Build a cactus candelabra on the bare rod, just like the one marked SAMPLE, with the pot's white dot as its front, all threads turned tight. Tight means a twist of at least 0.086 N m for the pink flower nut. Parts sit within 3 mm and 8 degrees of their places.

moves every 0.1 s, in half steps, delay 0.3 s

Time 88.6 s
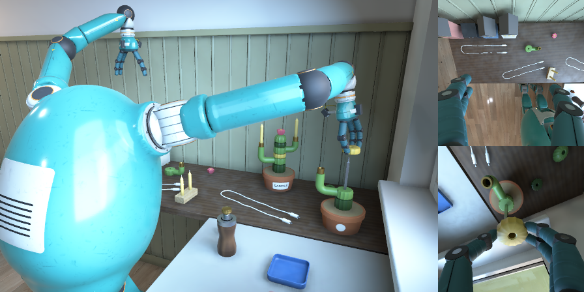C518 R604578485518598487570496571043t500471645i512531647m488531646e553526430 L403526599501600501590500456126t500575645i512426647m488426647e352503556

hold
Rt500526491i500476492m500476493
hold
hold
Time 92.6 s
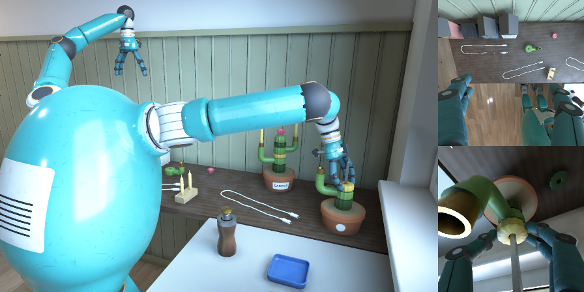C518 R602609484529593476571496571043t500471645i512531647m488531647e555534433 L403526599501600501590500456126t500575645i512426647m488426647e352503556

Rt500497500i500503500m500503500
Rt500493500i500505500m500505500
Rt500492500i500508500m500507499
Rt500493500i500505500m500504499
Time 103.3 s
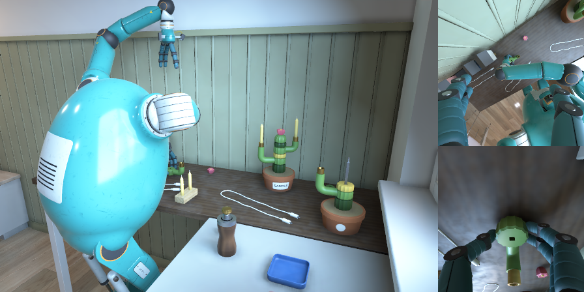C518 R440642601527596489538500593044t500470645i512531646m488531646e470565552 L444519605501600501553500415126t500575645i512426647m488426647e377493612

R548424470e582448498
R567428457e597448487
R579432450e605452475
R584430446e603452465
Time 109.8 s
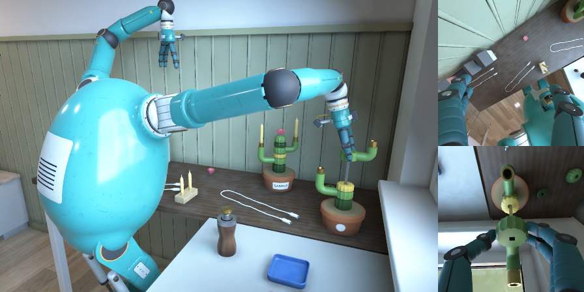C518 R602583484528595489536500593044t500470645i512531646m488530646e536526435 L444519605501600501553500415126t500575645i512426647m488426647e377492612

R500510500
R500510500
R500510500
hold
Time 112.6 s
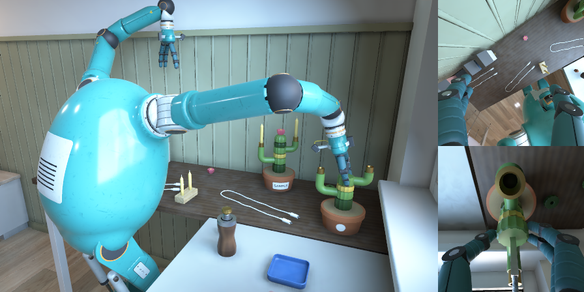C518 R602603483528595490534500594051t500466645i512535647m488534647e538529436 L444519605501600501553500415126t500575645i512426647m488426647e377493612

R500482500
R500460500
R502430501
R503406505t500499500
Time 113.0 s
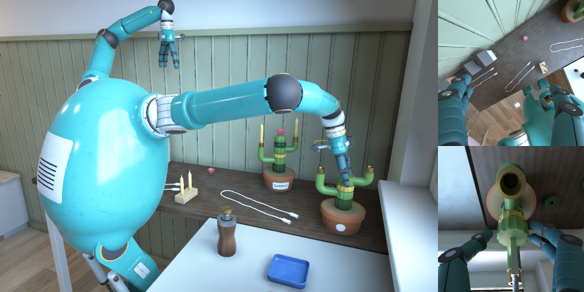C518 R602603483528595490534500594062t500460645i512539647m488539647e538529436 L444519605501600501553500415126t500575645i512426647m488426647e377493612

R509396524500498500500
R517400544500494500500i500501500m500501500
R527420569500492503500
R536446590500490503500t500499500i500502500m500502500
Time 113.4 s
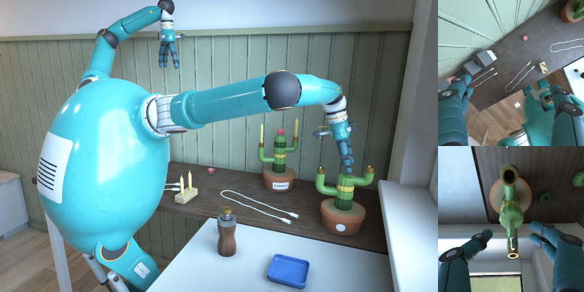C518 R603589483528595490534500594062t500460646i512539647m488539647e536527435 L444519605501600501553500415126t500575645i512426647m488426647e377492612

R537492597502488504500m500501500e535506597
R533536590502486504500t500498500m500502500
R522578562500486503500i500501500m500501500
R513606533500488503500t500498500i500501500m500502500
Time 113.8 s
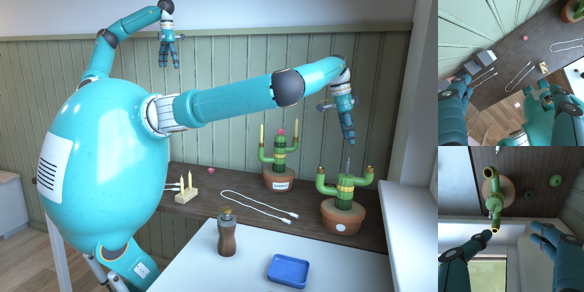C518 R608572497527596492528500596064t500459646i512540647m488540646e542527448 L444519605501600501553500415126t500575645i512426647m488426647e377492612

R508618518503490503500i500501500m500501500
R507618517503490503500i500502500m500501500
R507614517500490503500t500499500m500501500
R505608515500490503500t500499500e507540525
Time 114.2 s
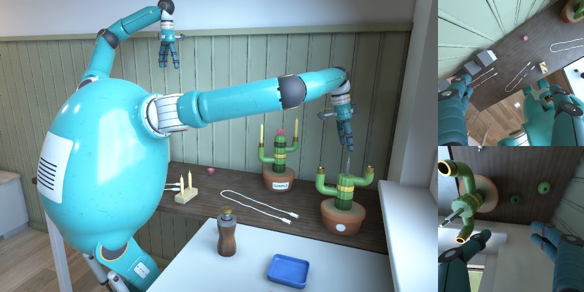C518 R613586511524597495519500598067t500457646i512541647m488542646e547533461 L444519605501600501553500415126t500575645i512426647m488426647e377493612

R505592512502492501500m500501500
R505572510502492501500
R502554507502494501500
R502534504
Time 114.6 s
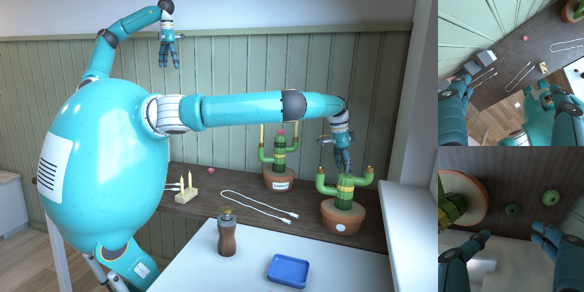C518 R614611515522598497512500599069t500456646i512543647m488542646e549542466 L444519605501600501553500415126t500575645i512426647m488426647e377492612

R500516503500498500500
hold
hold
hold
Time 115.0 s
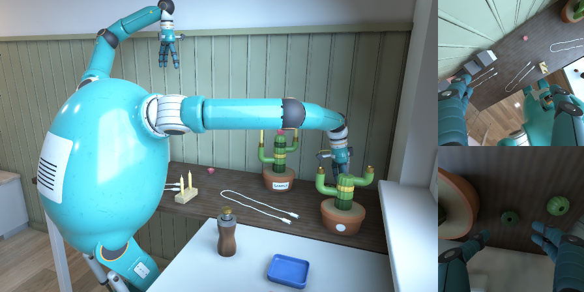C518 R615623517521598499508500600070t500456646i512543647m488543646e549548469 L444519605501600501553500415126t500575645i512426647m488426647e377492612

hold
R507514498500502500500t500501500i500499500m500499500
R514530493500504500500t500501500i500499500
R518550492499506502500t500505500i500496500m500496500
R518560492499506502500t500502500i500497500m500498500
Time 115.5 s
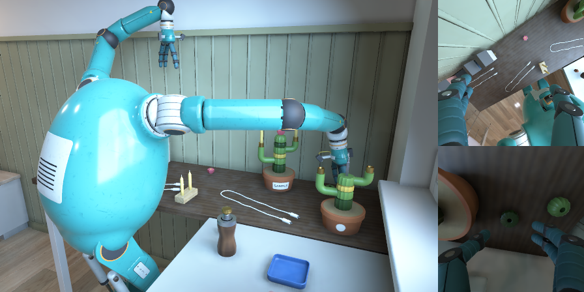C518 R615623517521598499507500600070t500456646i512543647m488543646e549549469 L444519605501600501553500415126t500575645i512426647m488426647e377492612

R514560496500504500500t500506500i500495500m500495500
R508554497t500500499i500499500m500499500
R503542497t500499500
R501530498t500498500i500501500m500501500
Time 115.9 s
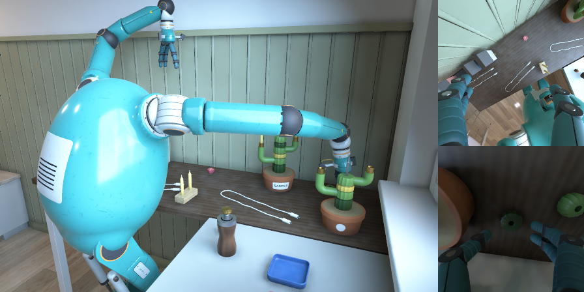C518 R618633516520598498511500599064t500459646i512540647m488540646e549556475 L444519605501600501553500415126t500575645i512426647m488426647e377492612

R500514500500502500500i500501500
R500504500
Ri500501500
hold
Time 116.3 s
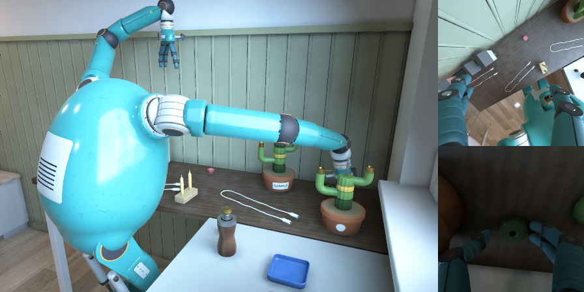C518 R620642515520598498511500599063t500459645i512539647m488539646e548562478 L444519605501600501553500415126t500575645i512426647m488426647e377492612

hold
Rt500508500i500492500m500492500
Rt500512500i500488500m500488500
Rt500512500m500488500
Ri500493500m500494500
Rt500508498i500495499m500494499
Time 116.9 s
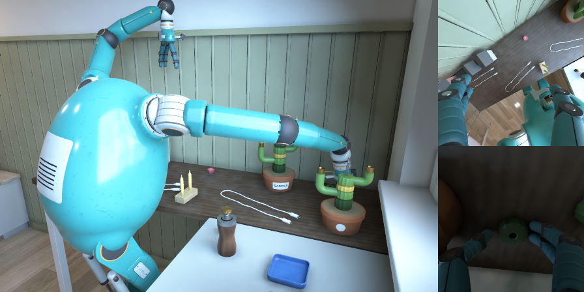C518 R620643515520598498512500599057t500462646i512537646m488536647e548562479 L444519605501600501553500415126t500575645i512426647m488426647e377492612

Rt500518494i500487497m500486496
R500502500t500527489i500479494m500478493
hold
R500490500t500527490i500478494m500476493
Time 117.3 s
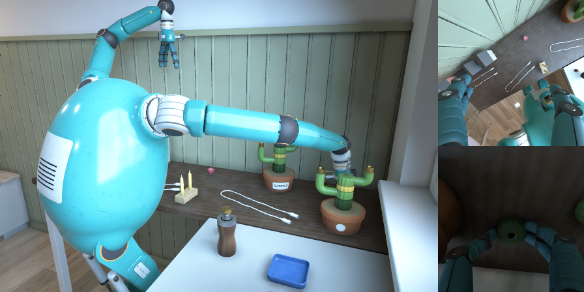C518 R620642515520598498512500599043t500470646i512530646m488530647e548562479 L444519605501600501553500415126t500575645i512426647m488426647e377492612

R500470500
R500438500500502500500e507456480
R498408499500506500500e507440474
R500386494500514500500e504434474
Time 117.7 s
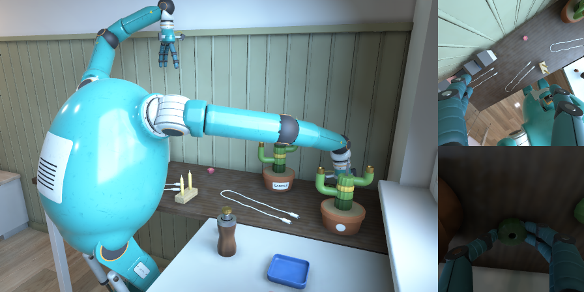C518 R620641515520598497512500599041t500472645i512529646m488530646e548562478 L444519605501600501553500415126t500575645i512426647m488426647e377492612

R500376494500522500500e500436482
R498376490500530500500e499440489
R496374489500540500500
R495376482499546502500
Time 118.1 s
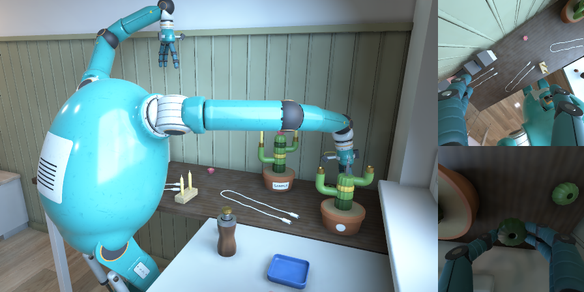C518 R619620514520598496520500598041t500472645i512529646m488530646e549550473 L444519605501600501553500415126t500575645i512426647m488426647e377493612

R494376476499552502500
R491386462500556500500
R483406440500560500500
R481432425500556500500
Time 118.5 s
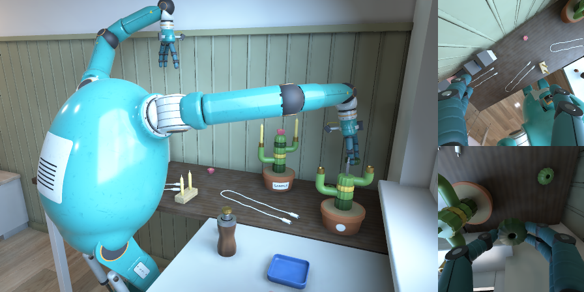C518 R618593511518598490548500588041t500472645i512529646m488530646e549538471 L444519605501600501553500415126t500575645i512426647m488426647e377492612

R480462423500546500500
R482484436499532502500e491486450
R487496454499522502500e489490467
R491498474500512500500
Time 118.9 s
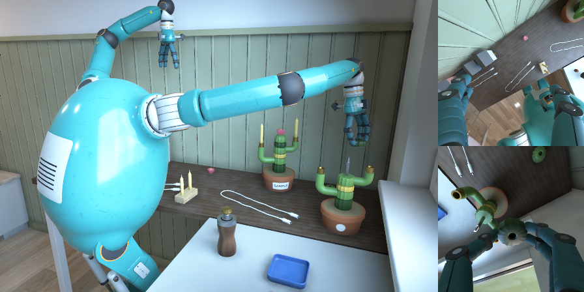C518 R615575498513598484580499560041t500472645i512529646m488530646e547530466 L444519605501600501553500415126t500575645i512426647m488426647e377493612

R496500489
hold
R500500500499500502500
hold
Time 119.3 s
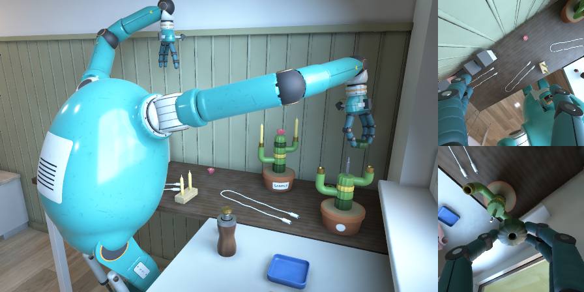C518 R612574489511598482588499548041t500472645i512529646m488530646e545528458 L444519605501600501553500415126t500575645i512426647m488426647e377493612

hold
R488506495
R475512489501500498500
R465516482500498497500
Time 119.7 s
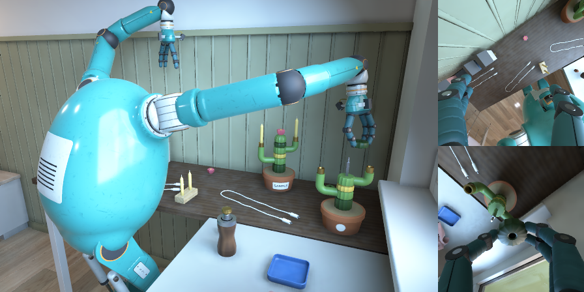C518 R612574489510598482588500548041t500472645i512529646m488530646e545528458 L444519605501600501553500415126t500575645i512426647m488426647e377493612

R460518478
R466516484500498497500
R475510489
R488506495
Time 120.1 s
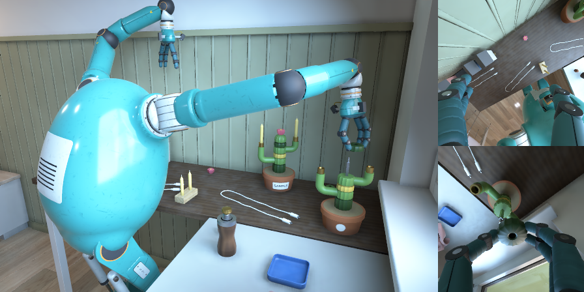C518 R606577486512598482587499549041t500472645i512529646m488530646e543528451 L444519605501600501553500415126t500575645i512426647m488426647e377493612

R496502499
hold
hold
hold
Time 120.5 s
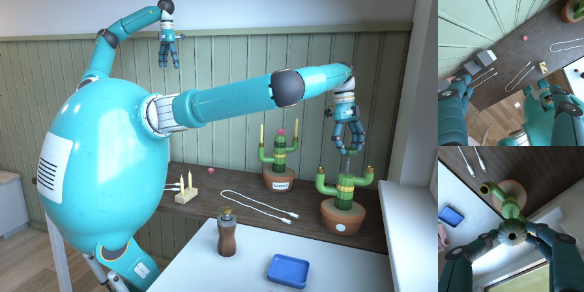C518 R602579484513597482587498550041t500472645i512529646m488530646e541527444 L444519605501600501553500415126t500575645i512426647m488426647e377493612

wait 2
R501502498
R503508500
R503512500
R501512498
R500510500
R500510500
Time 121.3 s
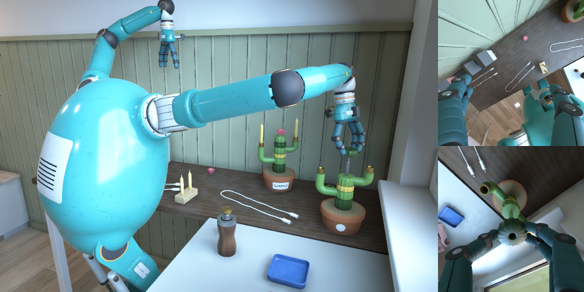C518 R602580484513597482587498550041t500472645i512529646m488530646e541527444 L444519605501600501553500415126t500575645i512426647m488426647e377493612

R500512500
R500512500
R500510500
R500510500
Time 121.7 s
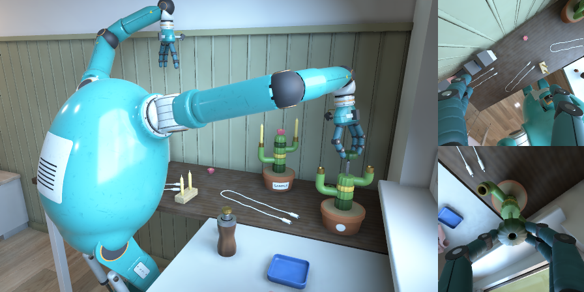C518 R602582484513597482587498550041t500472645i512529646m488530646e541528444 L444519605501600501553500415126t500575645i512426647m488426647e377493612

R500510500
R500512500
R499512502
R499512502
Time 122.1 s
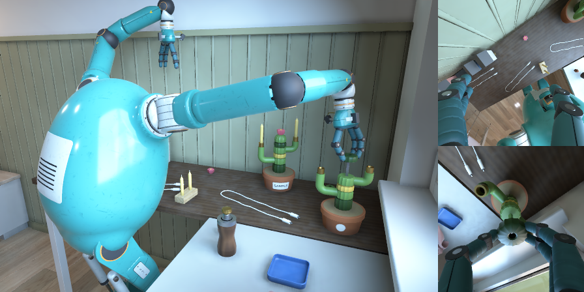C518 R602584484513597482587498550041t500472645i512529646m488530646e541528443 L444519605501600501553500415126t500575645i512426647m488426647e377493612

R500508500
hold
hold
R500500500
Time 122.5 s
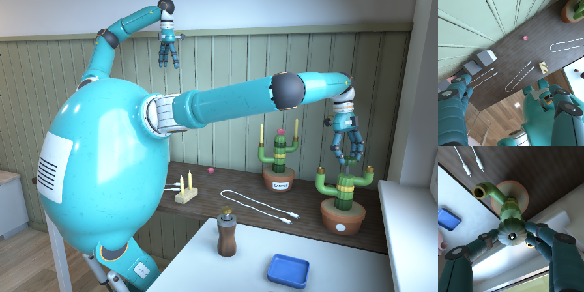C518 R602587484513597482587498549041t500472645i512529646m488530646e541529443 L444519605501600501553500415126t500575645i512426647m488426647e377493612

R500510500
R500524500
R498536499
R498540499
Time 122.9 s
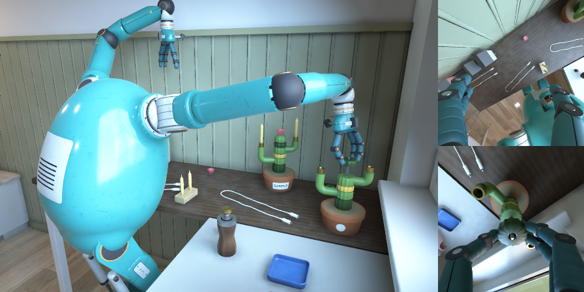C518 R602588484513597482587498550041t500472645i512529646m488530646e541529443 L444519605501600501553500415126t500575645i512426647m488426647e377493612

R498532499
R499524502
hold
R500504500
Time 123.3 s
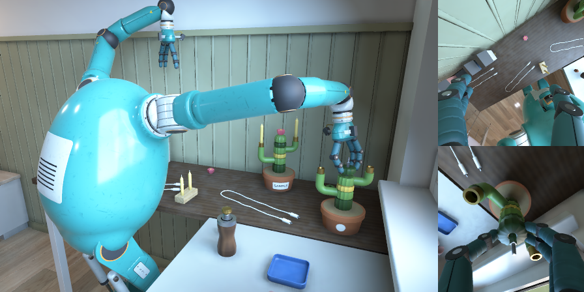C518 R602595484513597482587498550041t500472645i512529646m488530646e541530443 L444519605501600501553500415126t500575645i512426647m488426647e377493612

hold
hold
Rt500515495i500488497m500487497
Rt500501500i500499500m500499500
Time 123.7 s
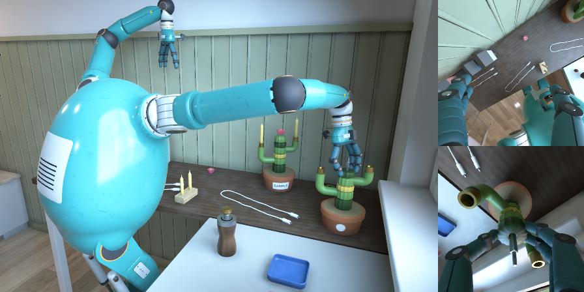C518 R602597484513597482587498550041t500472645i512529646m488530646e542531443 L444519605501600501553500415126t500575645i512426647m488426647e377493612

R500498500t500499500i500501500m500501500
Rt500498500i500502500m500503500
Rt500497500i500503500m500503500
Rt500493500i500507500m500507500
Rt500492500i500507500m500505500
Ri500505500
Rt500497501i500502500
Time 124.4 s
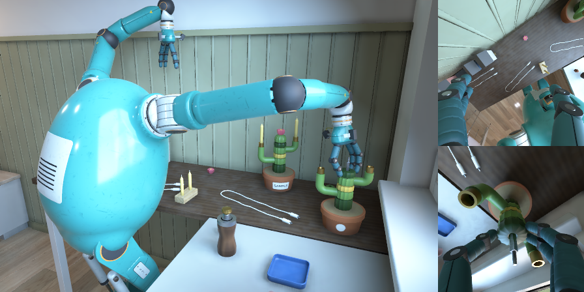C518 R602597484513597482587498550048t500468645i512533646m488533647e542531443 L444519605501600501553500415126t500575645i512426647m488426647e377493612

R500496500
R496480505
R492464512
R482458532500498500500
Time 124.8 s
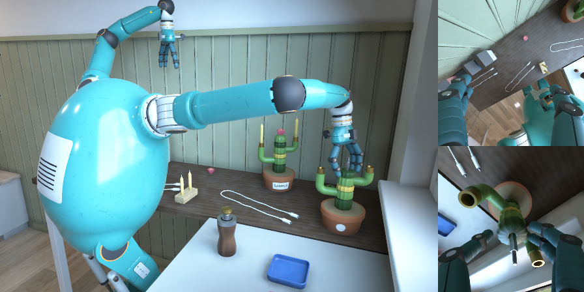C518 R602597484513597482587498550060t500461645i512538646m488538647e542531443 L444519605501600501553500415126t500575645i512426647m488426647e377493612

R474460557500496500500t500499500m500501500
R478470577498488499500
R491478588497474497500i500501500m500502500
R511490600495458496500t500499500
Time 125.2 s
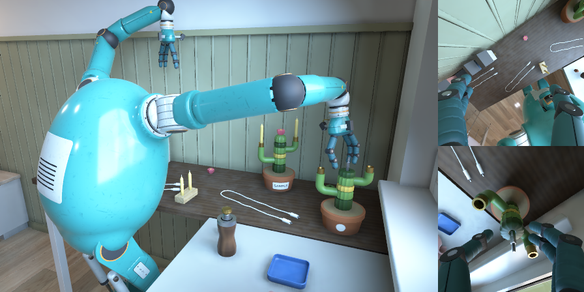C518 R599589489513597482586498550060t500461646i512538646m488538647e541530444 L444519605501600501553500415126t500575645i512426647m488426647e377492612

R527504606495446493500t500498500i500502500m500502500e520508577
R531528607497436492500
R531548604498430490500t500498500i500502500m500502500
R527574590499430489500i500502500
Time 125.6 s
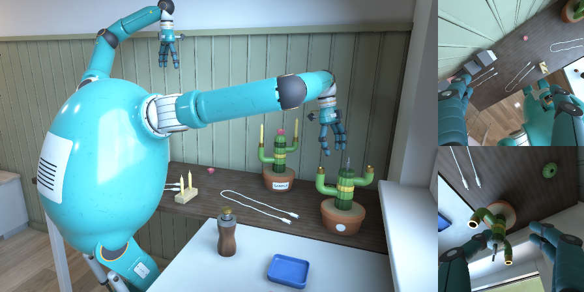C518 R599586509520597484572497569062t500460646i512539646m488539647e545531455 L444519605501600501553500415126t500575645i512426647m488426647e377492612

R523592576501432487500t500498500i500502500m500502500
R520602568502434489500
R520600563504438490500i500502500
R518586553505446491500m500501500e503540521
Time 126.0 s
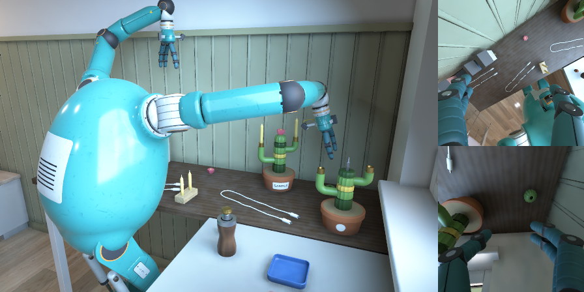C518 R606598530532595495529495596065t500458646i512541646m488541647e548536469 L444519605501600501553500415126t500575645i512426647m488426647e377493612

R514570542504456493500
R510550531504468495500
R507534519504480495500
R503518508503490497500
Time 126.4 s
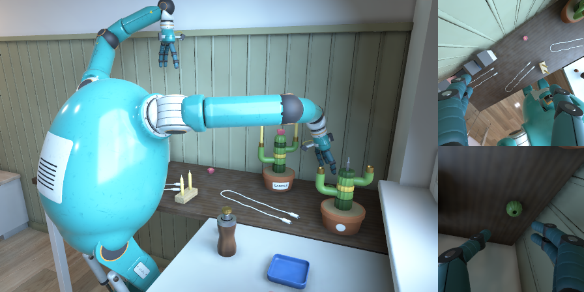C518 R610617543537592511486493599068t500457646i512542646m488542647e549546475 L444519605501600501553500415126t500575645i512426647m488426647e377493612

hold
hold
hold
R500500500
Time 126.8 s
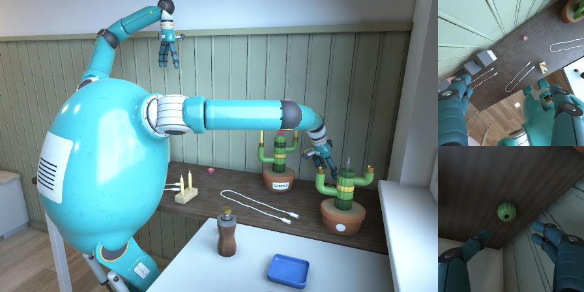C518 R611623547537591518473492596068t500457646i512542646m488542647e549551477 L444519605501600501553500415126t500575645i512426647m488426647e377493612

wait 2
R507514501500502500500t500501500i500499500m500499500
R514530502t500500499m500499500
R518548500500504500500t500505499i500496500m500496500
R520556499498506499500t500502500i500497500m500497500
R514558499t500506500i500495500m500495500
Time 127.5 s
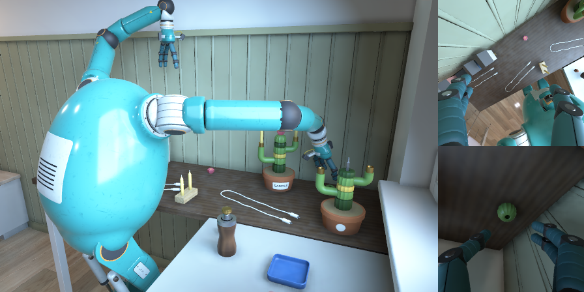C518 R612625547537591518474492596068t500457646i512542646m488542647e549551478 L444519605501600501553500415126t500575645i512426647m488426647e377493612

R507552501500502500500t500500501i500499500m500499500
R503540500t500499500
R502528501m500501500
R501514498m500501500
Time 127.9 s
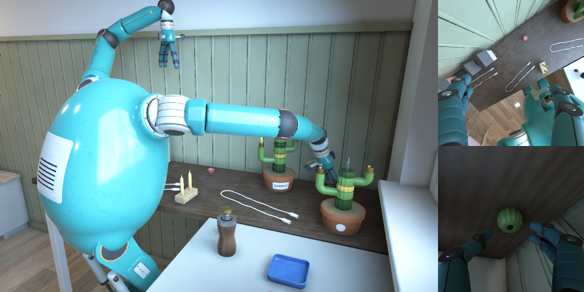C518 R615637547538591516476493597060t500461645i512538646m488538647e548559484 L444519605501600501553500415126t500575645i512426647m488426647e377493612

hold
R501500498
hold
hold
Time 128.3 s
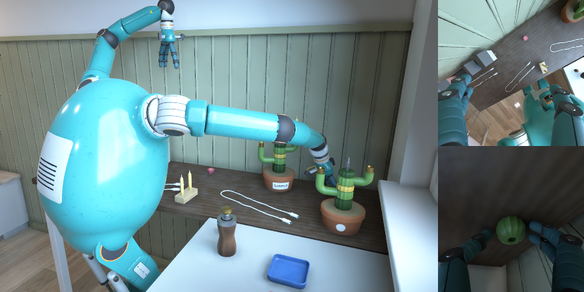C518 R616642547537591516477493597062t500460645i512539646m488538647e547563486 L444519605501600501553500415126t500575645i512426647m488426647e377493612

hold
Rt500508500i500492500m500492500
Rt500512500i500488500m500488500
Rt500512500i500488500m500488500
Ri500493500m500493500
Rt500507499i500495499m500495499
Rt500516495i500487497m500489497
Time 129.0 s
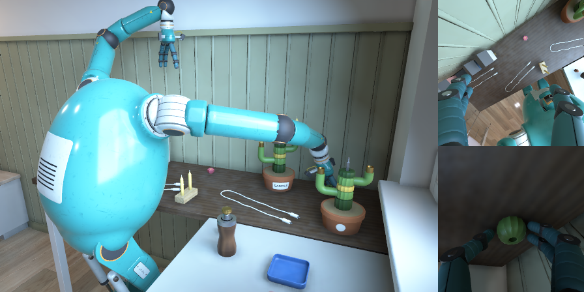C518 R616642547538591516477493597051t500465645i512533646m488533647e547563486 L444519605501600501553500415126t500575645i512426647m488426647e377493612

Rt500526490i500479494m500482494
Rt500524491
R500488500t500519494i500482495m500486496
R500468500i500481495
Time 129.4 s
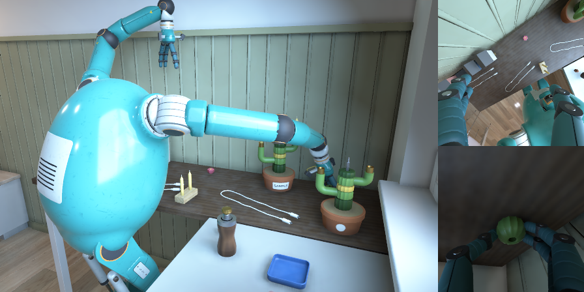C518 R616642547538591516477493597039t500472645i512529647m488526646e547563486 L444519605501600501553500415126t500575645i512426647m488426647e377493612

R500438497501504498500e509458481
R499410489500510500500e509440471
R498392475500518500500e509432463
R496390459499528502500t500520493m500486496
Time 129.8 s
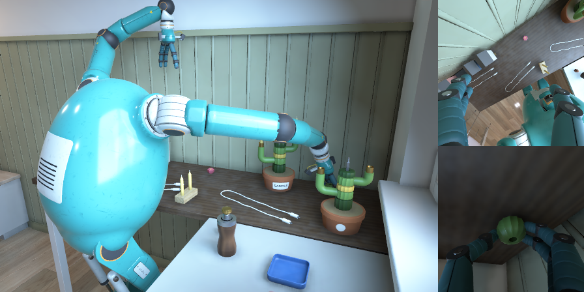C518 R616639547538591516477493597037t500473645i512529647m488525646e547562485 L444519605501600501553500415126t500575645i512426647m488426647e377493612

R496388444500540500500t500523492i500479493m500484495
R495398429500550500500t500526490i500476492m500482494
R496404419499558502500t500527490m500481494
R496408417500560503500
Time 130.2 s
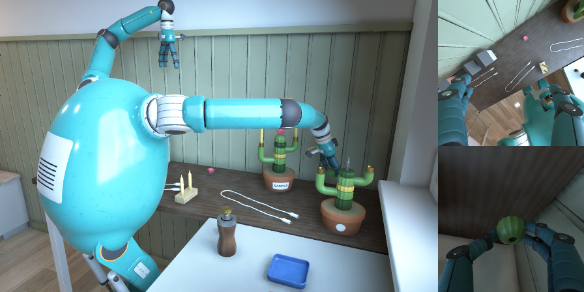C518 R615618542540591511490492599037t500473645i512528647m488525646e549548477 L444519605501600501553500415126t500575645i512426647m488426647e377492612

R497408415500562500500
R496408414499562502500e490458475
R496416411499562502500
R497428404499562502500
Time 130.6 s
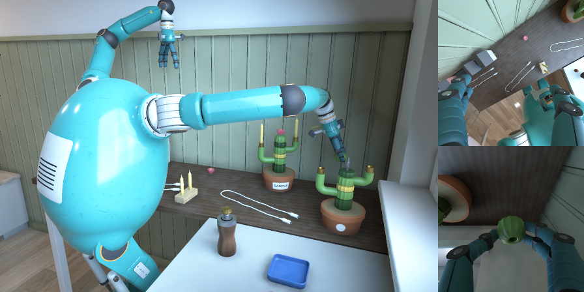C518 R614596525541591495530492595036t500473645i512528646m488524646e548537467 L444519605501600501553500415126t500575645i512426647m488426647e377493612

R497448407499558502500
R497468415500550500500t500524491i500477493m500483495
R497486434500538500500t500521493i500479494m500485496
R498496453500524500500t500518494i500482495m500488497
